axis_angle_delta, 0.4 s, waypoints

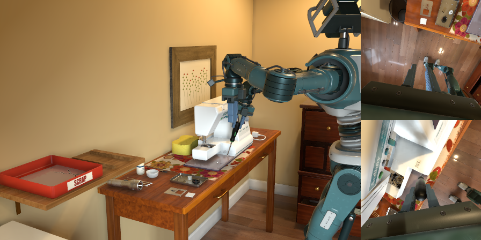R 521 -146 951, 30 -3 -95, -76 -62 -22, 25. L 358 328 1095, 1 0 -100, 1 -100 0, 24. Base. Camera -138 1598 1382, 48 -85 -21, -87 -49 -2

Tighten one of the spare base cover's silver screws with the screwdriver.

right position: 0.1 0.2 0.1; rotation: -0.30 0.03 0.95 50.2; gripper: 0.0
left position: 0.0 0.0 0.0; gripper: 2.5
